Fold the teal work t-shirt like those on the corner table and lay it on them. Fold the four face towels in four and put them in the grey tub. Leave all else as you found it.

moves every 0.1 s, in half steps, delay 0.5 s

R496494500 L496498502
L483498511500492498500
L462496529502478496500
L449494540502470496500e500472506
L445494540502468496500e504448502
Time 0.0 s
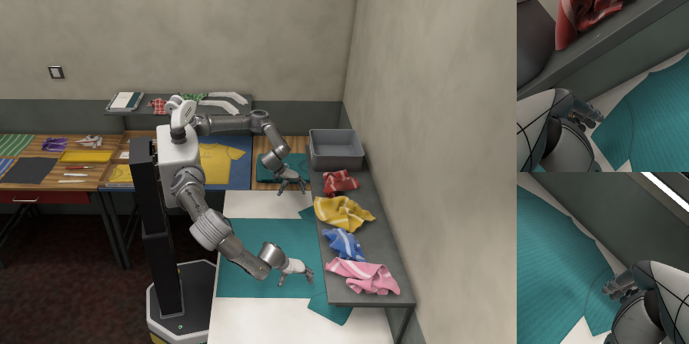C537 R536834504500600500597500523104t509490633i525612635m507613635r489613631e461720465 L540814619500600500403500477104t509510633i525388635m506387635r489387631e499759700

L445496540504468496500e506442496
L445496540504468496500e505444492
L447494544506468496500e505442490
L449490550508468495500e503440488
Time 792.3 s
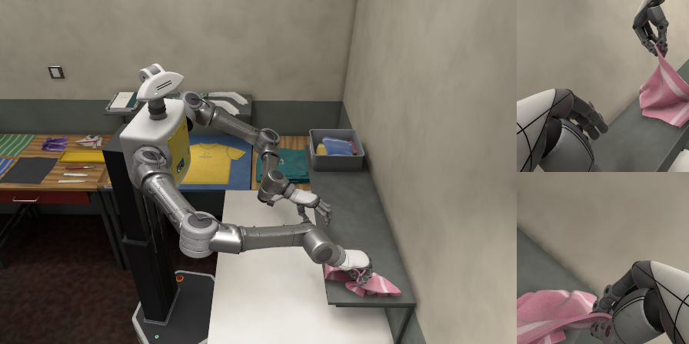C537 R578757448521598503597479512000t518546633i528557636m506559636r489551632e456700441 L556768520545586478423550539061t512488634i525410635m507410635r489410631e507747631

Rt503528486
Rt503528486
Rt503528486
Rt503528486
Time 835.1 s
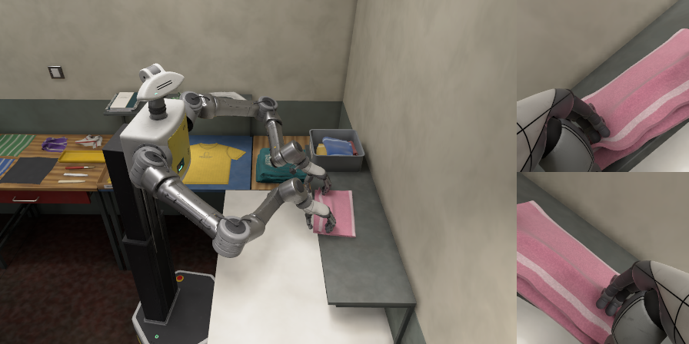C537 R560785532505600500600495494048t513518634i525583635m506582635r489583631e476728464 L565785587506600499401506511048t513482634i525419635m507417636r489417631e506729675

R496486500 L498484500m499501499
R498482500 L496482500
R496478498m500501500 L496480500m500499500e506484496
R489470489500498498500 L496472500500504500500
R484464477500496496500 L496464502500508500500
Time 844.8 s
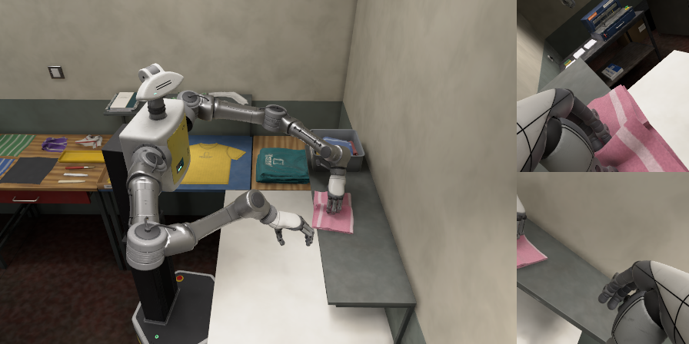C537 R530750481520598500598480500069t512508634i525594635m507594635r489594631e423697427 L576785559500600498513502599022t515473635i525435636m507433635r489437632e516721640

Li500507499m500506500
Li500502499m500506499
Lt501494499i499502499
Lt502481495i498508497m499505497
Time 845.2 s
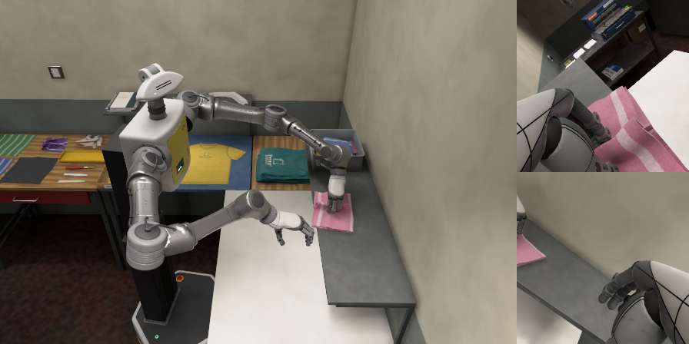C537 R530750481520598500598480500069t512508634i525594635m507594635r489594631e423697427 L576785559500600498513502599014t515470635i525440636m507438636r489443632e516721640

Lt504469490i497514494m499508495
Lt505461485i495518492m499510495
Lt505462485m499510495
Lt505462485i493514493m498511495
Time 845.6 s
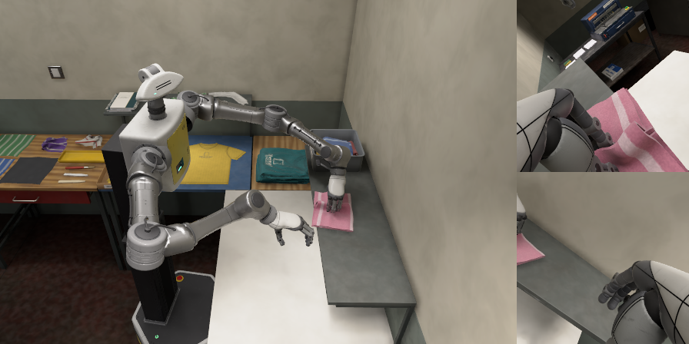C537 R530750481520598500598480499069t512508634i525594635m507594635r489594631e423697427 L576785558500600498513502599010t515471635i525446636m507444636r489448631e516721640

Lt505462485i494516492m498512494
Lt505462485
Lt505462485i494519491
Lt505463485
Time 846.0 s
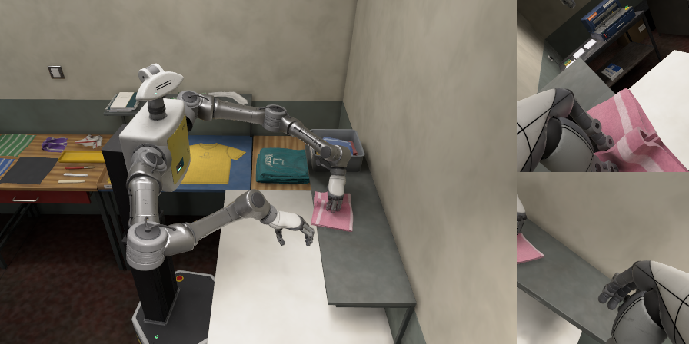C537 R530750481520598500598480500069t512508634i525594635m507594635r489594631e423697427 L576785559500600498513502599006t515469635i527450634m507445635r489448631e516721640

Lt505463485
Lt505462485
Lt505462485
Lt505462484
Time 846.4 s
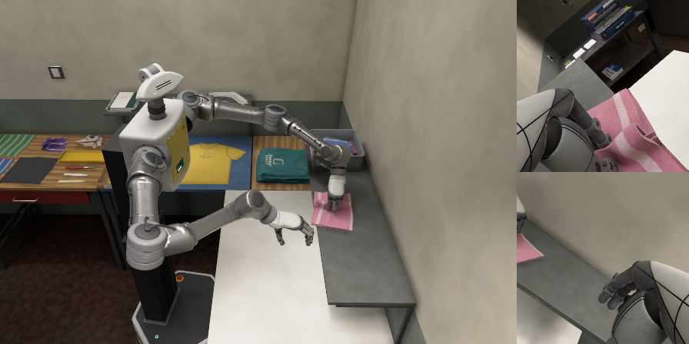C537 R530750481520598500598480500069t512508634i525594635m507594635r489594631e423697427 L576785559500600498513502599005t516467635i525447635m504446635r489448631e516721640

Lt505462484m502512494
Lt505462484
Lt505462484
L496506502t505461484
Lt505461484
Lt505461484
Lt505461484
Lt505461484
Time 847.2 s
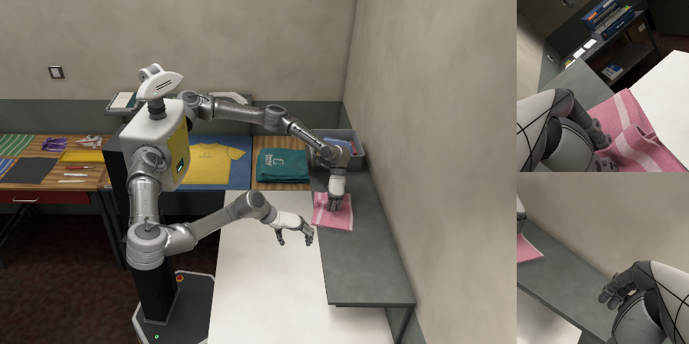C537 R530750481520598500598480500069t512508634i525594635m507594635r489594631e423697427 L576785559500600498513502599004t516467635i525448635m509446636r489448631e516721640

Lt505461484
Lt505461484
L496504502t505461484
Lt505461484
Lt505461484m496512494
Lt505461484
L496502502t505461484m498513494
Lt505461484
Lt505461484
Lt505461484
Lt505461484
Lt505461484
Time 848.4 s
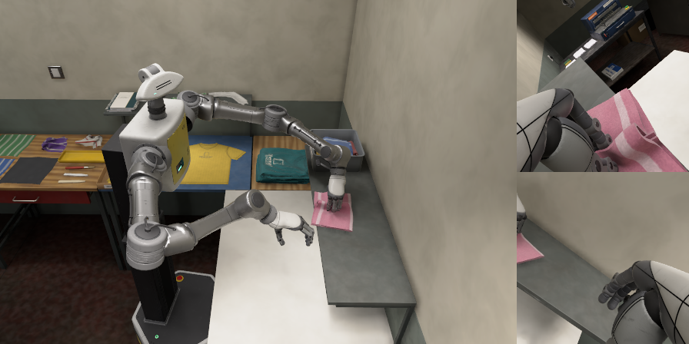C537 R530750481520598500598480500069t512508634i525594635m507594635r489594631e423697427 L576785559500600498513502599004t516467635i525448635m503447635r489448631e516721640

L496502504t505461484
L496492504t505461484
L496480504t505461484
L496472502t505461484
L496468502t505461484
L496468504t505461484
L496470504t505461484e503484492
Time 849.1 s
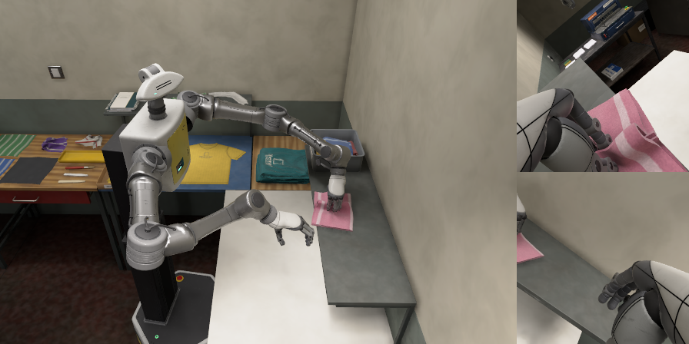C537 R530750481520598500598480500069t512508634i525594635m507594635r489594631e423697427 L576784559500600498513502599004t516467635i525448635m502448635r489450630e516720640

L496472502t505461484e503480492
L496470502t505461484
L494464506500496500500t505461484
L495458508500492500500t505461484
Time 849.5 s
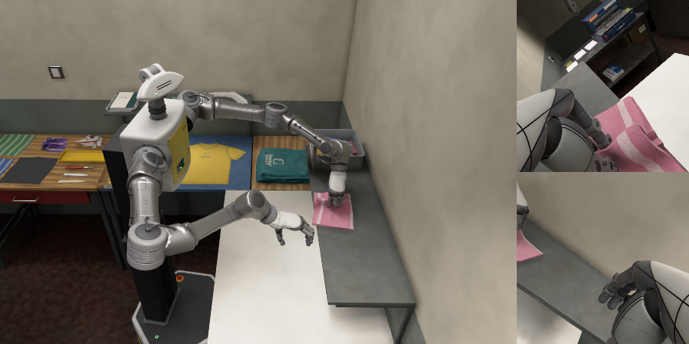C537 R530750481520598500598480500069t512508634i525594635m507594635r489594631e423697427 L576779559500600498513502599004t516467635i525448635m502448636r489450630e517718641

L493458511500490500500t505461484
L493458511498490500500t505461484
L493458509498490500500t505461484
L495458508500488500500t505461484
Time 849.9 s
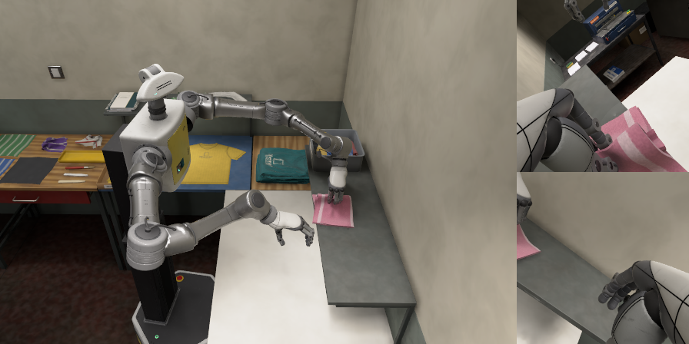C537 R530750481520598500598480500069t512508634i525594635m507594635r489594631e423697427 L576773559500600498513502599004t516467635i525448635m502448636r489450630e517714642

L493458509500488500500t505461484
L493460513500488500500t505461484
L488470523500482500500t505461484e496474530
L484480535498474500500t505461484
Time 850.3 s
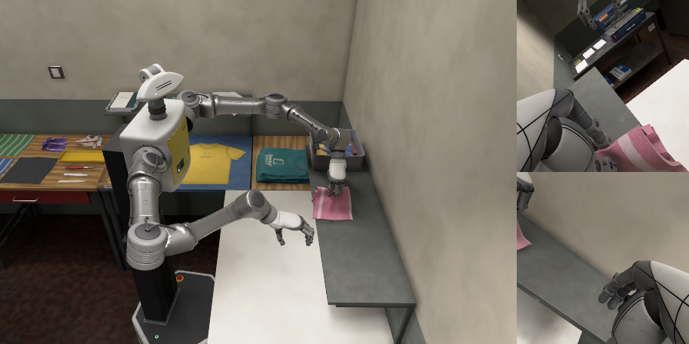C537 R530750481520598500598480500069t512508634i525594635m507594635r489594631e423697427 L575764560500600498505502600003t516467635i525448635m502448636r489450630e517709647

L481486541498472500500t505461484
L481488543498472500500t505461484
L481486541498470500500t505462484
L481488541500470500500t505462484
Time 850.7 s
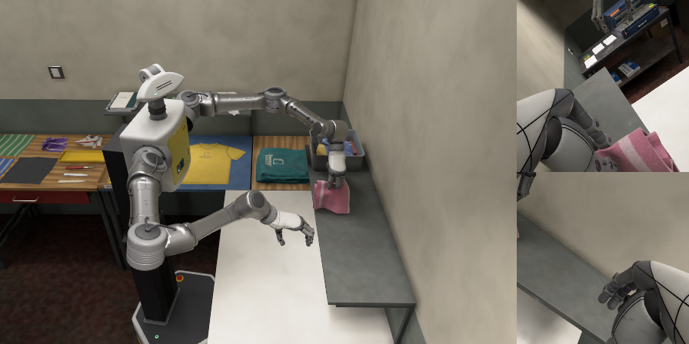C537 R530750481520598500598480499069t512508634i525594635m507594635r489594631e423697427 L574756562500600498496502600003t516467635i526448635m502448636r489450630e517704652

L481486539500472500500t505462484
L483486539498472500500t505462484
L483486539498470500500t505462484
L483490539500472500500t505462484e482482531
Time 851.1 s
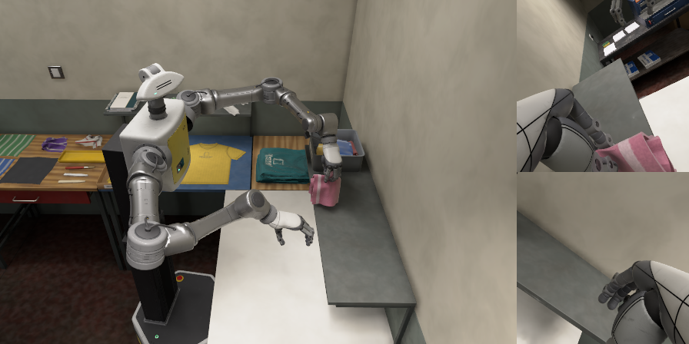C537 R530750481520598500598480500069t512508634i525594635m507594635r489594631e423697427 L571753570501600497475503597002t516466635i526447635m502448636r489450630e513699665

L486492525500482500500t505462484e491488515
Lt505462484
Lt505462484
Lt505463484
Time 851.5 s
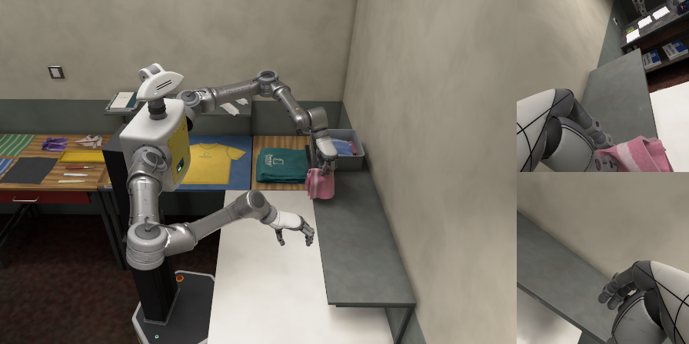C537 R530750481520598500598480500069t512508634i525594635m507594635r489594631e423697427 L568750579502600497455504589002t516466635i526447635m502448636r489450630e509695676

Lt505463484
Lt505463484
Lt505463484
L496498506500498500500t505463484
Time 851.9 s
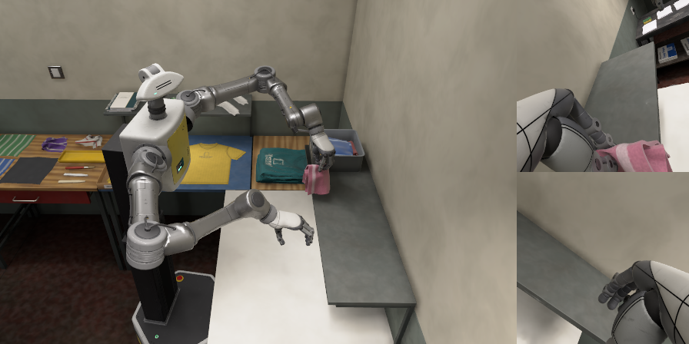C537 R530749481520598500598480500069t512508634i525594635m507594635r489594631e423697427 L566749583502600497445504584002t516465635i526447635m502448636r489450630e506693682

L491494519500488500500t505463484
L484490535500476500500t505463484
L479492550498472498500t505463484
L474496558498472498500t505463484
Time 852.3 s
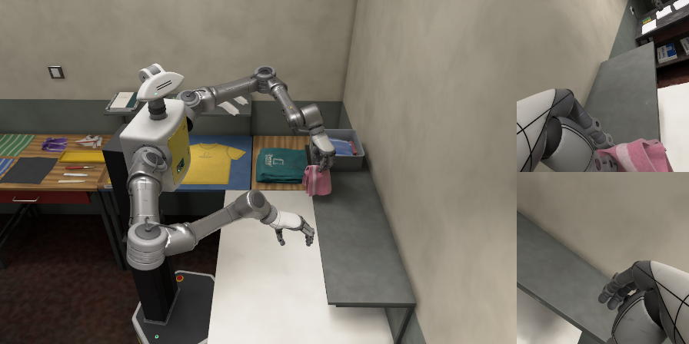C537 R530750481520598500598480500069t512508634i525594635m507594635r489594631e423697427 L566749582502600497445504584002t516465635i526447635m502448636r489450630e506693682

L472498560500472500500t505463484
L474498560500472500500t505463484
L476498558500474498500t505463484
L474500558500474500500t505463484
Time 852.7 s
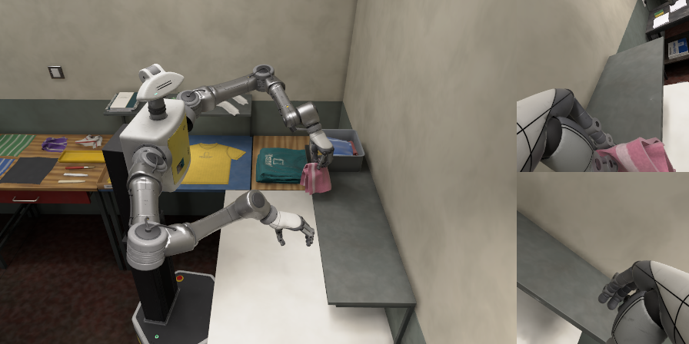C537 R530750481520598500598480500069t512508634i525594635m507594635r489594631e423697427 L564748587503600497436504577001t516465635i526447635m502448636r489450630e504692685

L474500558500472500500t505463484
L474500558500472498500t505463484
L472498558500474498500t505463484
L472498558500474500500t505463484e466492531
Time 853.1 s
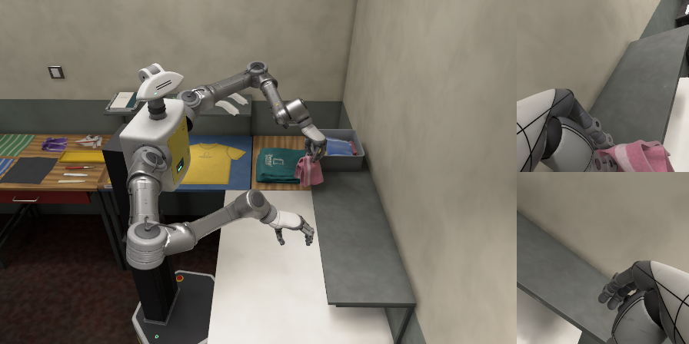C537 R530750481520598500598480500069t512508634i525594635m507594635r489594631e423697427 L559748600504600497422505562001t516465635i526447635m502448635r489451630e497693696

L474500558500472500500t505463484e468488526
L476500556500474500500t505464484
L482500553500480500500t505464484
L489502549500484500500t505464484
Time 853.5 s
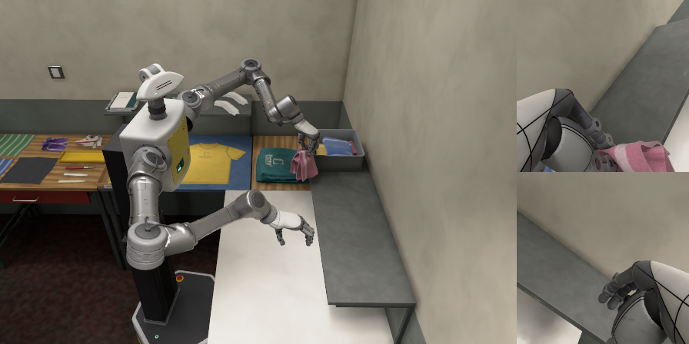C537 R530750481520598500598480500069t512508634i525594635m507594635r489594631e423697427 L555748613506600497411507545000t516464635i526447635m503449635r489451630e489693705

L491504549500488500500t505464484
L491506549500488502500t505464484
L491504549500488502500t505464484
L491504547502488500500t505464484
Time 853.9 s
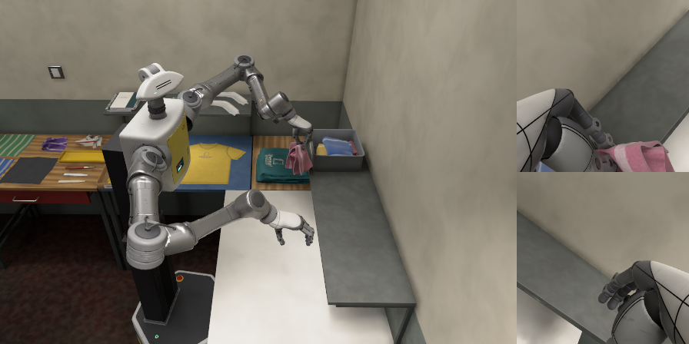C537 R530750481520598500598480500069t512508634i525594635m507594635r489594631e423697427 L550748625507600498404508527000t516464635i526447635m503449635r489451630e480691712

L491504547502488500500t505464484
L491504549500488500500t505464484
L491504549500488500500t505464484
L491504549500488500500t505464484
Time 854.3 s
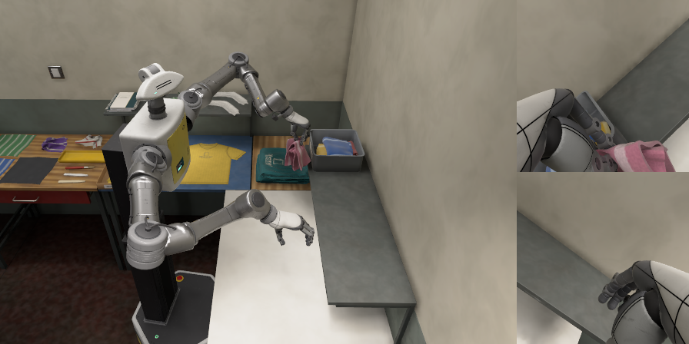C537 R530750481520598500598480500069t512508634i525594635m507594635r489594631e423697427 L548750635507600498402507518000t516464635i526447635m503449635r489451630e473690717

L491504549500488500500t505464484
L491504545500488500500t505464484
L494500527t505464484
L497498508t505464484
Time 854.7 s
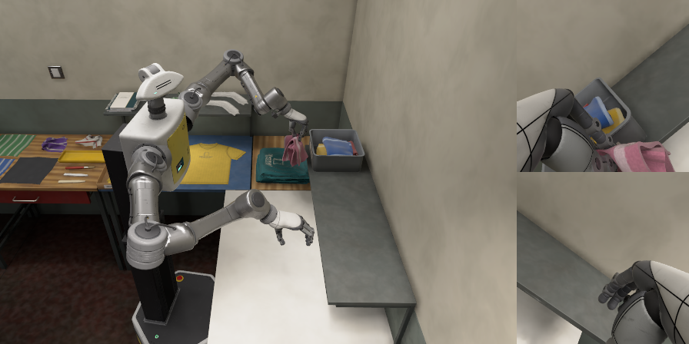C537 R530750481520598500598480500069t512508634i525594635m507594635r489594631e423697427 L547751646507600499401507510000t516464635i526447635m503449635r489451630e466688720

Lt505464484
Lt505464484
Lt505464484
L496498500500498500500t505464484
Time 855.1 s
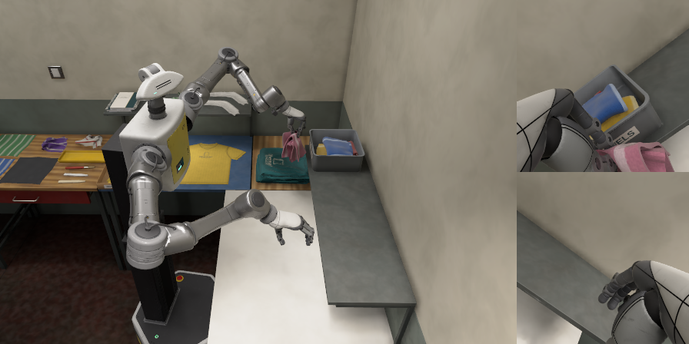C537 R530750481520598500598480500069t512508634i525594635m507594635r489594631e423697427 L546752656508600500400508501000t516464635i526447635m503449635r489451630e460686723

Lt505464484
Lt505464484
Lt505464484
Lt505464484
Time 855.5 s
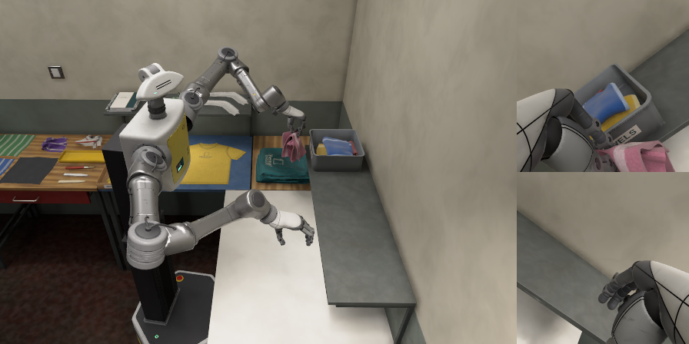C537 R530750481520598500598480500069t512508634i525594635m507594635r489594631e423697427 L546752656507600500400507501000t516464635i526447635m503449635r489451630e459686724

Lt505464484
Lt505464484
Lt505464484
Lt505464484
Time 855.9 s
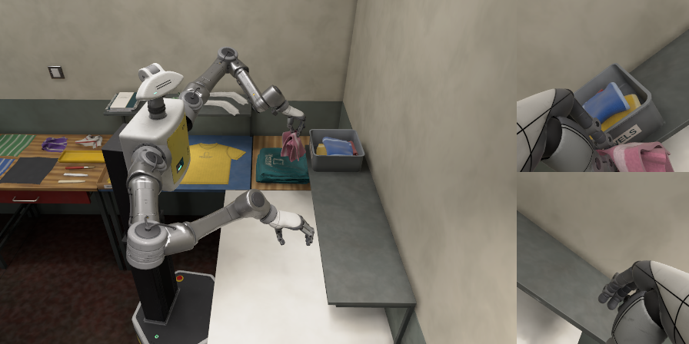C537 R530750481520598500598480500069t512508634i525594635m507594635r489594631e423697427 L546752656507600500400507501000t516464635i526447635m503449635r489451630e459686724

Lt505464484
Lt505464484
Lt505464484
Lt505464484
